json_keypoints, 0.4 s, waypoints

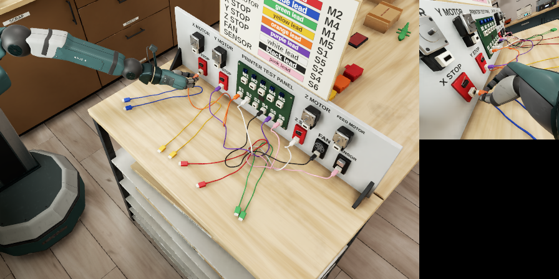R 582 707 49, -4 88 -47, 100 1 -6, 2, tips 16 34 125, 16 56 126, 6 45 64. Base. Camera 1394 35 1009, -46 42 -78, 68 73 -1
{"arm": {"points": [586.5, 600.9, 105.6, 571.2, 706.7, 49.9, 592.9, 706.9, 48.6], "thumb": [16.1, 33.8, 125.2], "index": [15.9, 56.3, 126.3], "middle": [6.2, 44.8, 63.8]}, "base": [0.0, 0.0, 0.000]}

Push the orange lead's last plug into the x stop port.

{"arm": {"points": [585.8, 603.9, 106.0, 572.0, 709.3, 49.4, 592.0, 709.9, 49.1], "thumb": [16.3, 41.8, 123.1], "index": [17.0, 48.4, 123.9], "middle": [6.2, 44.4, 64.9]}, "base": [-0.9, 0.0, -0.001]}
